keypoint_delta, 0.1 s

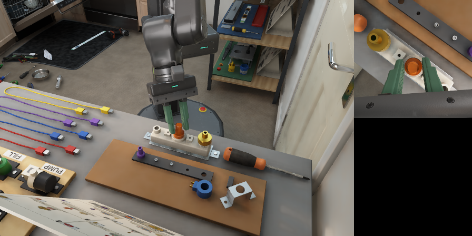R 2 459 474, 16 90 -41, -93 0 -36, 26. Camera 527, 0 67 74, 100 0 0

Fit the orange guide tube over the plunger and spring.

R500497498505501505497501500
